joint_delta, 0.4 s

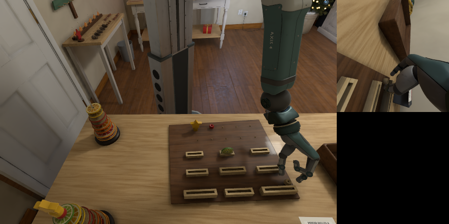R joints 19 95 67 -31 -50, 660 -225 39, 19 -56 -81, 95 32 0, 18, tips 15 24 125, 15 69 126, 7 44 74. Torso joints 902. Base. Camera 597 -621 564, -55 43 -71, 67 74 -7

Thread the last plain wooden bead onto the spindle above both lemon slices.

R509537442521501489t500508500i500493500m500500499 B500500500
